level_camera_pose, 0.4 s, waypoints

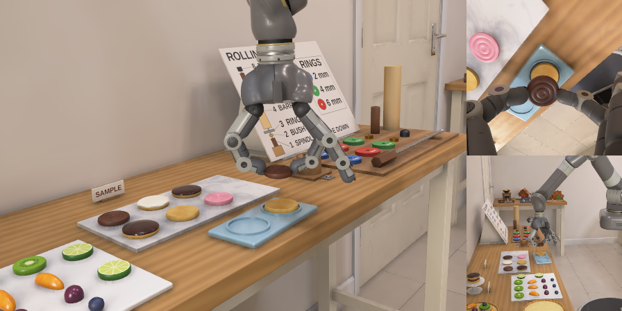R 64 217 751, 0 100 -1, 100 0 -7, 38, tips 0 -34 158, 30 110 169, 0 27 160, -30 105 171. Camera 292, -1 24 97, 100 6 0
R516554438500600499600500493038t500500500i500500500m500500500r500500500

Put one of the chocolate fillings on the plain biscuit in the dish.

R516555438500600499600500493022t500503499i500504497m500496499
